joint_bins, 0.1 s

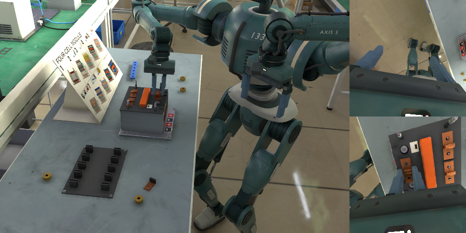R joints 84 71 -87 142 -100 76 28, 325 -196 147, 19 19 -96, 70 -71 0, 21. L joints -14 127 38 122 131 -86 48, 328 257 330, 0 0 -100, 0 -100 0, 110. Torso joints 383. Base. Camera 1037 704 824, -55 -62 -57, -76 64 4

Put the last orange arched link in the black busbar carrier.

128 128 128 128 128 128 128 1 128 128 128 128 128 128 128 255 128 128 128 128
